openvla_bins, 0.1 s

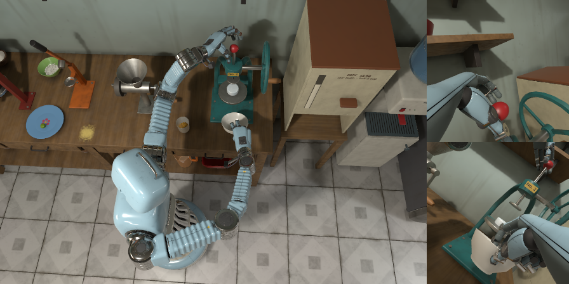R 111 -48 1536, -2 4 100, -10 -99 4, 0, tips 16 82 125, 26 95 127, 6 96 126, -9 65 58, -22 62 51. L 84 -392 1309, 60 32 74, -40 92 -7, 91, tips 16 -35 128, 25 -144 128, 6 -141 128, -11 -138 124, -28 -146 106. Camera 1571, -4 -39 -92

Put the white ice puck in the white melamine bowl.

128 127 128 128 128 127 0 128 128 128 128 128 128 128 128 128 128 128 128 128 128 128 122 124 119 128 129 128 255 128 128 128 128 127 128 128 128 128 128 128 128 128 130 129
